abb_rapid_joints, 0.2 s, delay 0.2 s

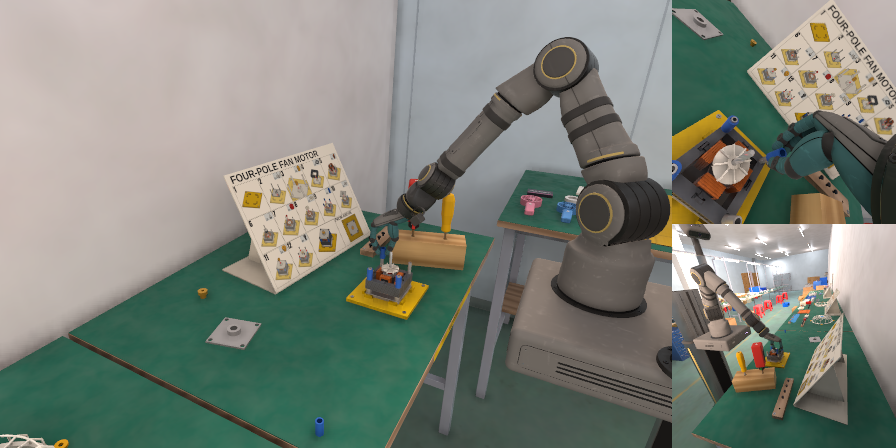R joints 45 32 33 121 43 -6 -66, 499 -74 95, 1 0 -100, 100 0 1, 7, tips 13 29 104, 20 49 105, 5 48 105. Torso joints 590. Base. Camera 144 818 577, 44 -81 -40, -88 -48 1
MoveAbsJ [45.2,31.9,33.2,120.8,42.9,-5.6,-65.8], vmax, fine, tool0;
g_MoveTo 7.3;
Set_thumb [12.9,28.6,104.4];
Set_index [19.8,49.0,105.2];
Set_middle [5.4,48.2,105.5];
Set_torso [590.2];
Set_base [0.0,0.0,0.0];

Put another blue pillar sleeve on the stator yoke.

MoveAbsJ [46.6,35.0,34.7,120.4,41.0,-7.9,-65.8], vmax, fine, tool0;
g_MoveTo 0.0;
Set_thumb [12.9,32.7,103.3];
Set_index [19.3,47.6,104.5];
Set_middle [5.0,45.9,103.8];
